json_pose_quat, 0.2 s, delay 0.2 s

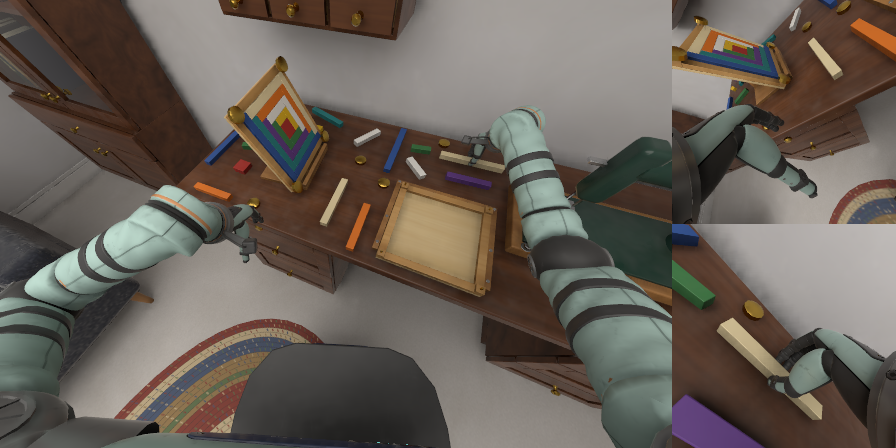R 713 -381 18, 0 1 -100, 94 -33 0, 15, tips 13 26 104, 20 53 105, 5 53 105. L 396 187 86, -12 1 -99, -99 0 12, 81, tips 13 10 103, 18 -89 104, 3 -90 105. Base. Head 3 46. Camera 187 -12 507, 51 5 -86, 5 -100 -2
{"right": {"position": [0.713, -0.381, 0.018], "rotation": [0.003, -0.815, -0.579, -0.002], "gripper": 0.015, "thumb": [0.013, 0.026, 0.104], "index": [0.020, 0.053, 0.105], "middle": [0.005, 0.053, 0.105]}, "left": {"position": [0.396, 0.187, 0.086], "rotation": [0.042, 0.706, -0.706, -0.046], "gripper": 0.081, "thumb": [0.013, 0.010, 0.103], "index": [0.018, -0.089, 0.104], "middle": [0.003, -0.090, 0.105]}, "base": [0.000, 0.000, 0.000], "head": [0.052, 0.809]}

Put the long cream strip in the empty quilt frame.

{"right": {"position": [0.691, -0.363, 0.067], "rotation": [0.003, -0.771, -0.637, -0.002], "gripper": 0.000, "thumb": [0.014, 0.040, 0.099], "index": [0.019, 0.046, 0.103], "middle": [0.004, 0.046, 0.102]}, "left": {"position": [0.395, 0.187, 0.086]}}
